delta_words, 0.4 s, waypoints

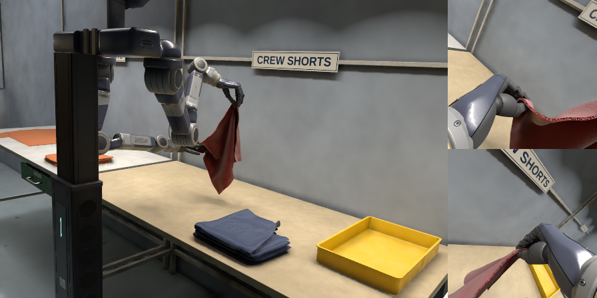R 64 139 1678, 37 92 14, 90 -39 21, 0, tips 14 41 125, 22 54 127, 3 52 126, -13 47 122, -28 48 109. L -77 359 1774, 96 26 13, 10 11 -99, 0, tips 15 -38 125, 23 -51 126, 4 -49 125, -12 -47 122, -27 -49 110. Base. Camera 612, 1 20 98, 100 -6 0

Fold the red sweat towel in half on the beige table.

R right 5 down 19 near 10 tipaway 1 ccw 7 tipleft 2t507539479i497476489m501488494l500500500 L left 16 up 19 away 21 tipaway 6 cw 5 tipleft 12t504461479i495523488m501509495r500500500l499499500 B500500500
